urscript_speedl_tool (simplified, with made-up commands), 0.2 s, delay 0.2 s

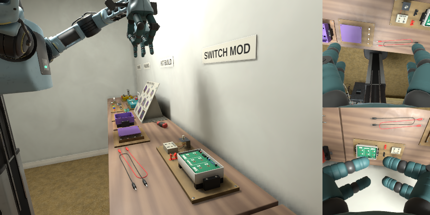R -50 -65 564, 0 100 0, -39 0 92, 17, tips 19 -17 109, 19 17 109, -19 17 109, -19 -17 109. L -77 -76 881, 0 100 0, 39 0 -92, 112, tips 19 66 131, 19 -66 131, -19 -66 131, -19 66 131. Base. Camera 361, -2 21 98, 100 7 0

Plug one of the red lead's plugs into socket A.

right: speedl(in_tool([0.000, 0.000, 0.000, 0.00, 0.00, 0.00]), a=5)
right: rq_move(216)
right: set_thumb([0.000, 0.000, 0.000])
right: set_index([0.000, 0.000, 0.000])
right: set_middle([0.000, 0.000, 0.000])
right: set_ring([0.000, 0.000, 0.000])
left: speedl(in_tool([0.000, 0.000, 0.000, 0.00, 0.00, 0.00]), a=5)
left: rq_move(0)
left: set_thumb([0.000, 0.000, 0.000])
left: set_index([0.000, 0.000, 0.000])
left: set_middle([0.000, 0.000, 0.000])
left: set_ring([0.000, 0.000, 0.000])
set_base([0.033, 0.011, -0.02])
